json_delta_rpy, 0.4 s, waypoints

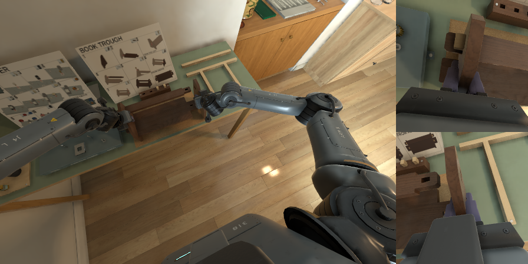R 604 -198 109, 74 -3 -67, -3 -100 1, 18. L 617 181 104, 42 -9 -90, -3 -100 8, 18. Base. Camera 211 -22 703, 33 -14 -93, -39 -92 0

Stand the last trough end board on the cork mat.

{"right": {"position": {"x": 0.5, "y": 14.1, "z": 2.9}, "rotation": {"roll": -0.1, "pitch": -0.1, "yaw": -0.1}, "grip": 0.00}, "left": {"position": {"x": 1.6, "y": -0.6, "z": 0.0}, "rotation": {"roll": -1.3, "pitch": -0.1, "yaw": 0.3}, "grip": 0.00}, "base": {"forward": 0.3, "left": -0.5, "turn_left": 0.0}}
